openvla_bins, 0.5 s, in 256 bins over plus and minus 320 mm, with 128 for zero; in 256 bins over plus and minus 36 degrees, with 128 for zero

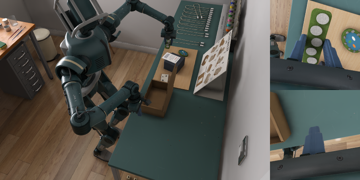R 26 132 1304, 21 69 69, -34 72 -61, 0. L 258 -362 1803, 9 55 83, 96 18 -23, 35. Base. Camera 1220, -5 -66 -75

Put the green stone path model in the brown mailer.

128 128 128 128 128 128 1 118 159 91 132 187 196 74 128 128 128
